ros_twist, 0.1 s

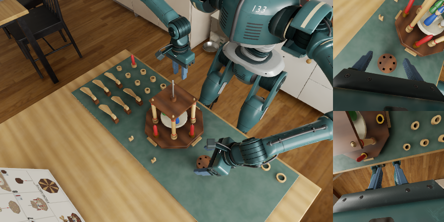R 350 -87 136, -1 0 -100, 0 -100 0, 34. L 541 211 69, 21 -59 -78, -94 -35 1, 85. Base. Camera 864 421 833, -39 -46 -79, -72 69 -5

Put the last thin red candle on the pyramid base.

right_twist: {linear: {x: 0.009, y: -0.240, z: -0.017}, angular: {x: 0.00, y: 0.00, z: 0.00}}
right_gripper: {position: 0.034}
left_twist: {linear: {x: 0.000, y: 0.000, z: 0.000}, angular: {x: 0.00, y: 0.00, z: 0.00}}
left_gripper: {position: 0.085}
cmd_vel: {linear: {x: 0.000, y: 0.000}, angular: {z: 0.00}}
